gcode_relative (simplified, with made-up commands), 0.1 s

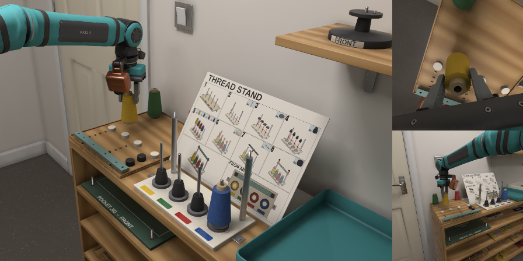R 722 -30 132, 0 0 -100, 35 -94 0, 44. Camera -221 -841 648, 77 44 -46, 52 -86 4

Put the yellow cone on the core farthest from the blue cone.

G91 G1 X-14.5 Y-19.1 Z10.9 A0.0 B0.0 C0.0 S37.7
